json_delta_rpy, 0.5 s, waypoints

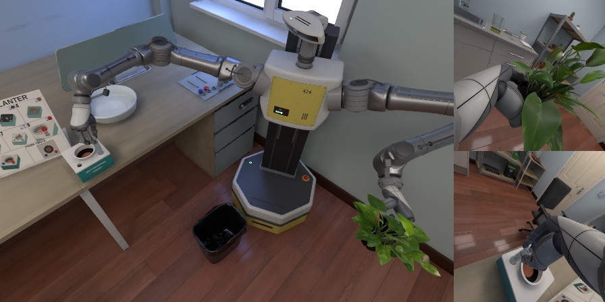R 548 -738 916, 2 0 -100, 97 25 2, 13, tips 16 34 134, 26 63 135, 7 63 135, -11 47 60. L 619 334 982, 78 -45 -43, -50 -87 0, 71, tips 12 -8 134, 25 -100 137, 8 -92 135, -11 -47 60. Base. Camera 1055 21 1681, -62 -22 -75, -34 94 1

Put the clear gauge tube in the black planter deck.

{"right": {"position": {"x": 0.3, "y": -0.2, "z": -23.9}, "grip": 0.00, "thumb": {"thumb_x": -2.0, "thumb_y": 16.1, "thumb_z": -5.0}, "index": {"index_x": -1.9, "index_y": -8.8, "index_z": -3.5}, "middle": {"middle_x": -0.3, "middle_y": -6.9, "middle_z": -3.0}, "ring": {"ring_x": 0.0, "ring_y": 0.1, "ring_z": 0.0}}, "left": {"position": {"x": 0.0, "y": -0.1, "z": 0.5}, "grip": 0.54, "thumb": {"thumb_x": -6.0, "thumb_y": -16.0, "thumb_z": -0.9}, "index": {"index_x": 0.0, "index_y": 0.1, "index_z": 0.0}, "middle": {"middle_x": 0.5, "middle_y": 14.0, "middle_z": -1.9}, "ring": {"ring_x": 0.0, "ring_y": -0.1, "ring_z": 0.0}}, "base": {"forward": 0.0, "left": -0.2, "turn_left": 0.0}}
